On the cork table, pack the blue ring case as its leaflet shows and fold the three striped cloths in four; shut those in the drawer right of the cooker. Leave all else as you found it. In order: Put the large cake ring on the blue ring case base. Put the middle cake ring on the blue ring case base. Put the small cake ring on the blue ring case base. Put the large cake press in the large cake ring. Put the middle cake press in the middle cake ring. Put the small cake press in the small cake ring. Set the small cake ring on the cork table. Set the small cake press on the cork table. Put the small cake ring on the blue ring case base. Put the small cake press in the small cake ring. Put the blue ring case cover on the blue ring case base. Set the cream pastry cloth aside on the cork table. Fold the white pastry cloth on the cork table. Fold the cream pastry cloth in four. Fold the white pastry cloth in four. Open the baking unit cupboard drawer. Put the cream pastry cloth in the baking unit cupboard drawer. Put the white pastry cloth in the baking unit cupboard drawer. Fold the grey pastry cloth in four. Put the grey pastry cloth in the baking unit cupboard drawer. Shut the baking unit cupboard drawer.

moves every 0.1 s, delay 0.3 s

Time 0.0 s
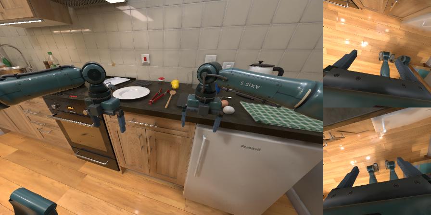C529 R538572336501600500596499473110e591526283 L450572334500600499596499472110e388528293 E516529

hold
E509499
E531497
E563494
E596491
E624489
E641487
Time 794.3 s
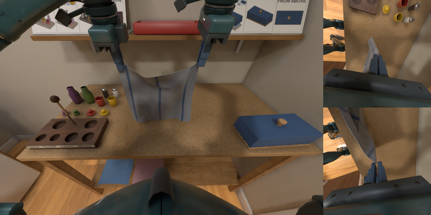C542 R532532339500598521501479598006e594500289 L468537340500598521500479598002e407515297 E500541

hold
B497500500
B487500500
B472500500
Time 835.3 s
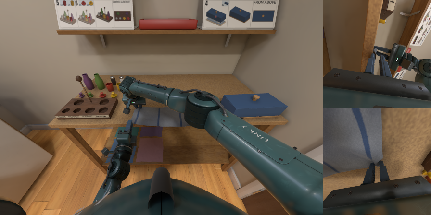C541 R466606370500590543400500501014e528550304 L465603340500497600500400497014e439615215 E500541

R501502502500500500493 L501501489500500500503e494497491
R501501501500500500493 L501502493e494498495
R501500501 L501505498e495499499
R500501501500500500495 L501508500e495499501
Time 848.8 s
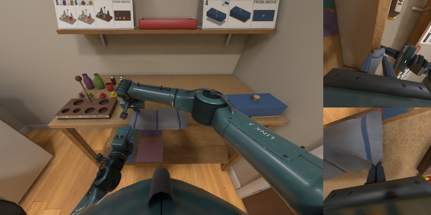C542 R466605362500590543400500501002e534550306 L464608331511511599501401511034e419611213 E500541

L499504501499500500505
L500503500498500500500
L500503500
L500502500
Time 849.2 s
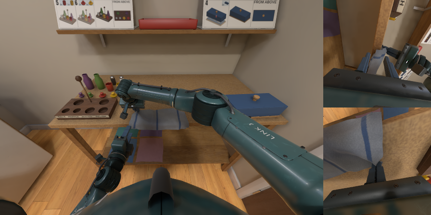C542 R466605361500590543400500501002e534550306 L464609331511512599501401512044e419611213 E500541

hold
hold
L500501502504501500500
L500501505509503499500e521503488
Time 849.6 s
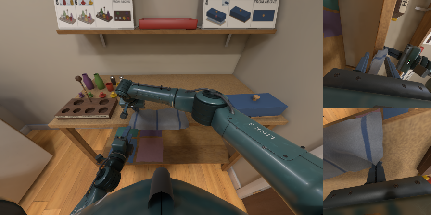C542 R466605361500590543400500501002e534550306 L464610331511514598501401514044e419611213 E500541

L500502506511504499500e539505483
L500502504509503499500e551505482
L500503502505502499500e541502488
hold
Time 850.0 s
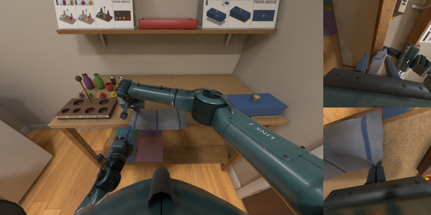C542 R466605361500590543400500501002e534550306 L464610333514503599500400503044e427612209 E500541

L501500500e511500498
Le510500498
L501500500
L500501500e505500499
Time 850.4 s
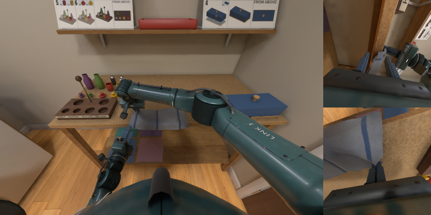C542 R466605361500590543400500501002e534550306 L464611333516498599499400498044e438612206 E500541

Le505500499
L500501500502501500500
L501500503506502499500
L501501505508502499500
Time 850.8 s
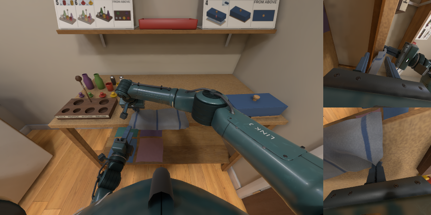C542 R466605361500590543400500501002e534550306 L464611333515498599499400498044e442612205 E500541

L501500505507502499500e507502506
L500500505505501499500e504502506
L500500505505500499500e505502506
L500500504505500499500e507502506
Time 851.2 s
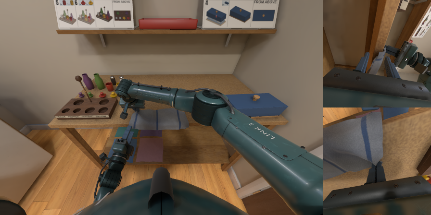C542 R466605361500590543400500501002e534550306 L465611335517489598498401489044e445613206 E500541

L500499504504500499500e505502505
L500499504503500500500e503502505
L501498503502500500500e501501503
L500498501501500500496
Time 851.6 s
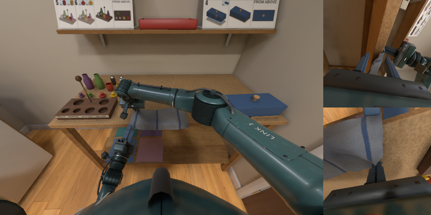C542 R466605361500590543400500501002e534550306 L464610337518481597496402481044e447614209 E500541

L500498500
L500498500500500500496
L501497500
L500497500500500500497
